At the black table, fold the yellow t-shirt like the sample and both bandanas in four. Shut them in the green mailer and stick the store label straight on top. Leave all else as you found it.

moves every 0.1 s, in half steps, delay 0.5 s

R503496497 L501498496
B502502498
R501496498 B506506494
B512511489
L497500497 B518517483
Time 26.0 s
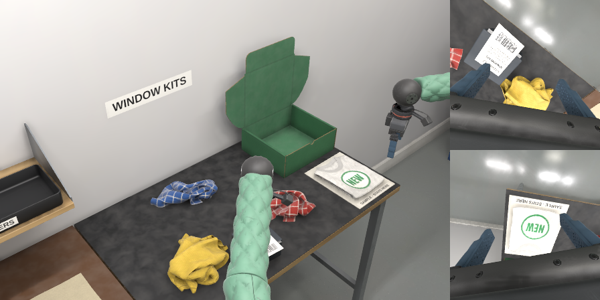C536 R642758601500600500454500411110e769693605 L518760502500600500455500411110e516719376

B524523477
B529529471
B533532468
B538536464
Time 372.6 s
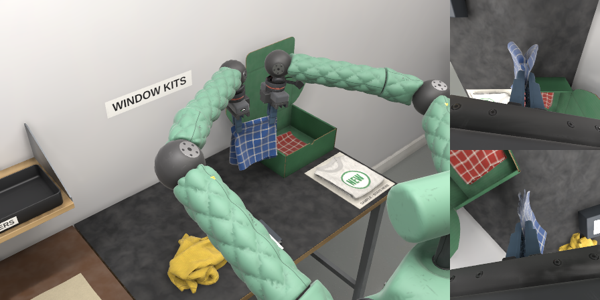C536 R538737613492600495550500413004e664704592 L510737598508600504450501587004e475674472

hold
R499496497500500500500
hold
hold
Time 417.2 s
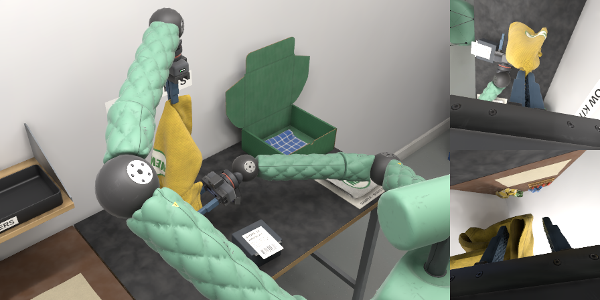C536 R470763530424524440562500421057e635769585 L462677546500600499436501577003e456648421

hold
hold
hold
R501498498500500500485
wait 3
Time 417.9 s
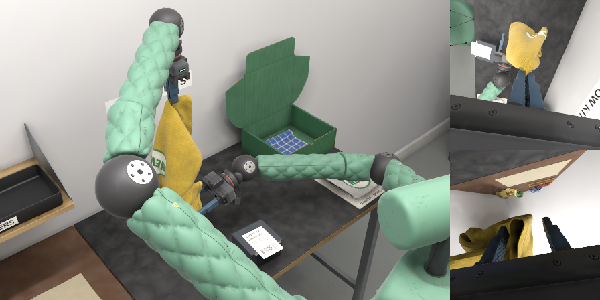C536 R471763530424524440562500421057e635768585 L462677546500600499436500577003e456648421

hold
hold
R501496498500500500487
hold
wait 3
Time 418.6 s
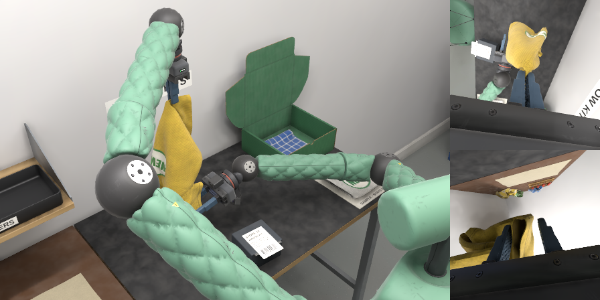C536 R470763530424524440562500421042e635769585 L462677546500600499436501577003e456648421

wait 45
R503498497500500500490
hold
hold
hold
hold
hold
hold
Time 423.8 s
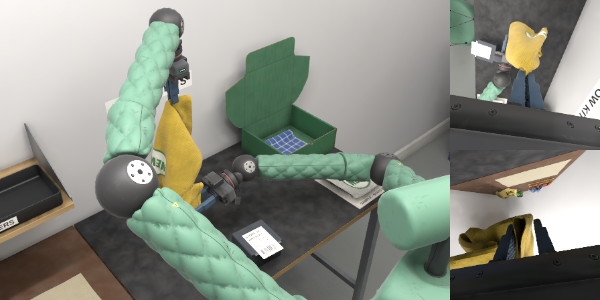C536 R471763530424524440562500421019e635769585 L462677546500600499436501577003e456648421

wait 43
R501496498500500500490
R501496498500500500490
R501498498502500501490
R501498498502500501496
R501496498500500500504
hold
hold
hold
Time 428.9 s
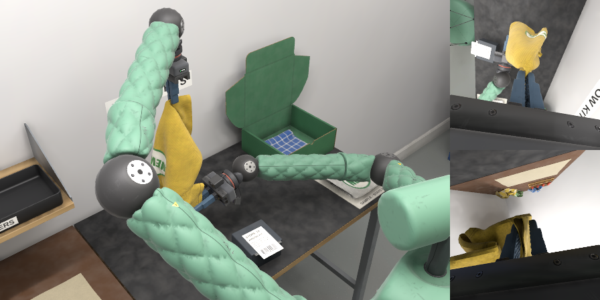C536 R471763530424524440562500421009e635769585 L462677546500600499436500577003e456648421

R501498498500500500495
hold
R501498496500500500495
hold
R501496498502500501495
hold
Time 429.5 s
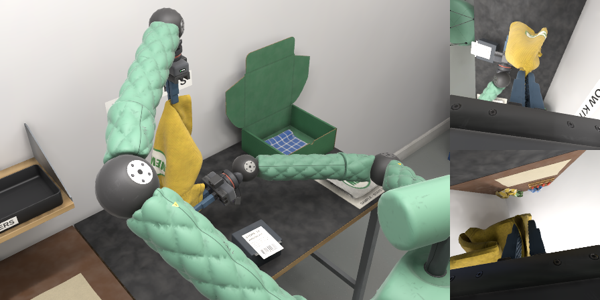C536 R471763530424524440562500421013e635769585 L462677546500600499436500577003e456648421

hold
hold
hold
hold
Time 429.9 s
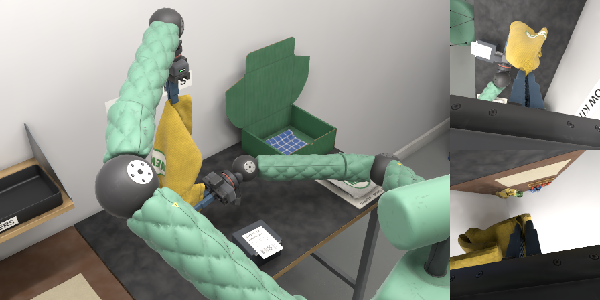C536 R471763530424524440562500422004e635769585 L462677546500600499436501577003e456648421

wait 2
R507486504502504494500 L497498495
R512474515506508489500e508448515 L494500492
R519458525509512484500e511412523 L491500489
R522450530511514480500e518400523 L489502488
R524444535514518477500 L485504487
R523448533514518477500 L487506489
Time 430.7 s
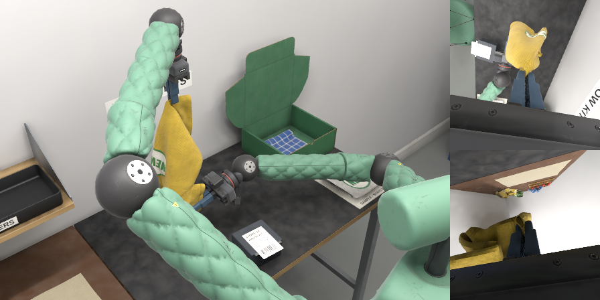C536 R471762531423525441561500421003e635767585 L461677546500600499436500577003e456648421

R524446535514518477500 L487508489
R523448533512516477500 L489506490
R521448532512518477500e500416500 L489506490
R520446530512518477500e497412497 L490508491
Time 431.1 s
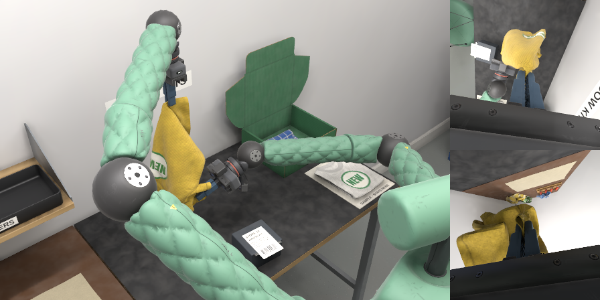C536 R475753537422539451553498415003e640746590 L459678544500600500436500577003e455649419

R520446530512520477500e496418494 L493510489
R518448527509522478500 L492510491
R516450527506524477500 L492510493
R516450528503526478500 L492510493
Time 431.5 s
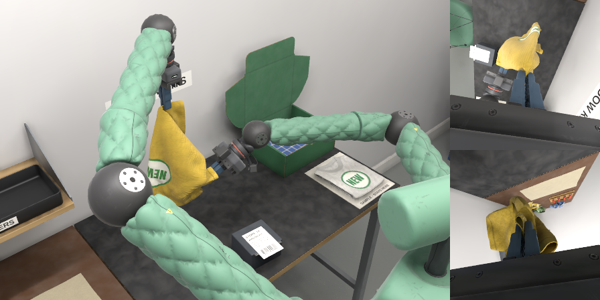C536 R480743544425555464542498409003e644726591 L456680543500600500436501577003e453651418

R516450527501528477500 L492514493e494510511
R517448525501528477500 L494514494
R516448527501528477500 L496514492
R515450526501526477500 L494518492
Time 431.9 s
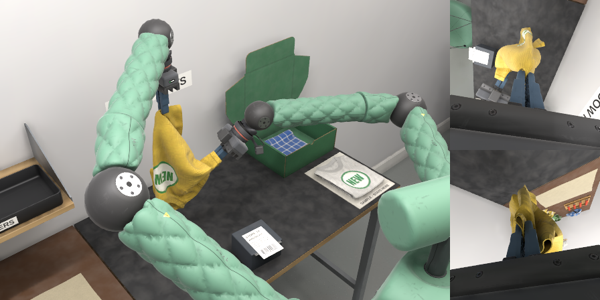C536 R484733551430568479527498404003e644709590 L454683542500600499436501577003e451652417

R513452523501526479500e472446482 L494518494
R513452523502526480500 L493518496
R515452524503526478500 L496518494
R514452521501528477500 L497520495
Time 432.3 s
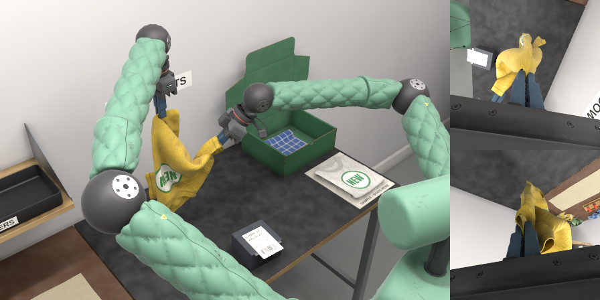C536 R487723557439579492507496400003e643696587 L453686541500600500436500577003e450653415

R512454521501528477500 L497520495
R513454519503528478500 L497522497e496514513
R513456519502526480500 L499520497
R513456517502526480500e460458474 L501520496
